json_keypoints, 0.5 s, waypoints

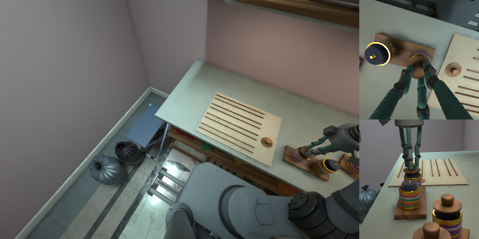R 478 -273 134, 0 -1 -100, -84 54 0, 28. Base. Camera -2 201 787, 43 24 -87, 49 -87 0
{"arm": {"points": [479.0, -271.9, 253.6, 498.4, -285.4, 133.6, 458.4, -259.7, 133.6]}, "base": [0.0, 0.0, 0.000]}

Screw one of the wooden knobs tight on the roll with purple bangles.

{"arm": {"points": [478.9, -272.2, 253.5, 476.9, -292.7, 133.5, 479.9, -252.2, 133.4]}, "base": [0.0, -0.1, 0.000]}
